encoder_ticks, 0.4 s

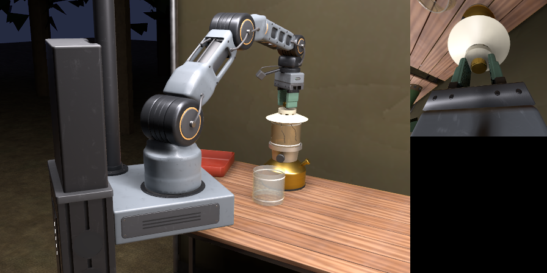R joints -31 44 61 1 75 27, 554 299 285, -1 1 -100, -6 100 1, 38. Torso joints 526. Base. Camera -268 -1052 588, 35 90 -26, 93 -36 1
1695,2554,2743,2055,2900,2360,38,526,0,0,2048

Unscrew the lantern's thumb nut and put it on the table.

1694,2554,2742,2050,2899,2962,38,526,0,0,2048
